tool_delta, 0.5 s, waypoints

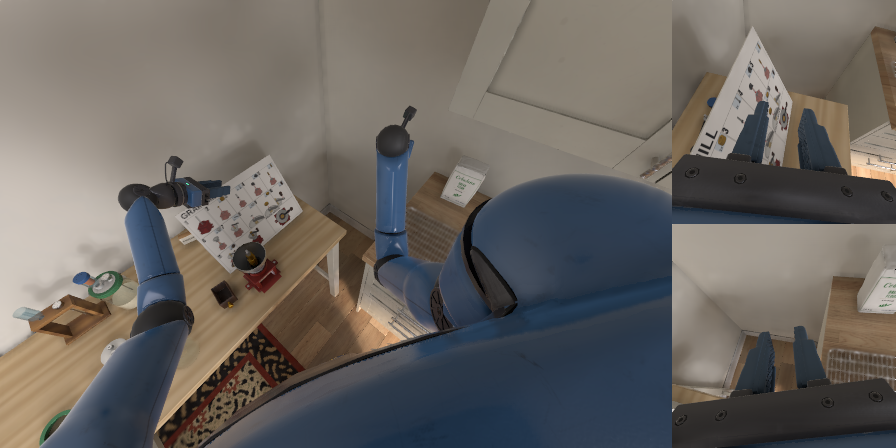R 188 479 631, 27 64 72, 94 0 -35, 23. L -376 546 534, 50 53 68, 81 0 -59, 34. Base. Camera 894, -1 82 58, 100 1 0

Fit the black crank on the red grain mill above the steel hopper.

R500497500500500500500 L498497500500500500500 B541533485
